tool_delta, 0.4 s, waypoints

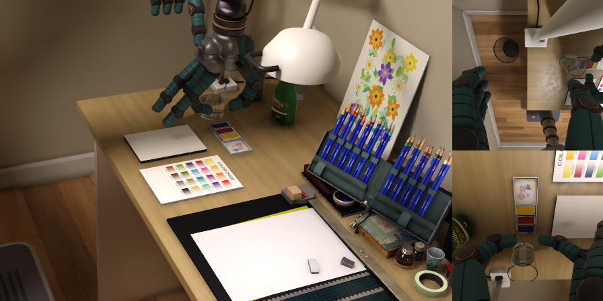R 56 974 1759, -2 100 0, -90 -2 -43, 48, tips 0 -40 208, 37 164 207, 0 37 211, -37 164 207. L -63 825 1999, 0 100 0, 43 0 -90, 202, tips 0 120 232, 37 -117 234, 0 -117 234, -37 -117 234. Camera 1030, 4 53 85, 100 -7 0

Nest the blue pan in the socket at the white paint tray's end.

R499523441499501501501t500501500i500500499m500499500r500499500 L500500500500500500500
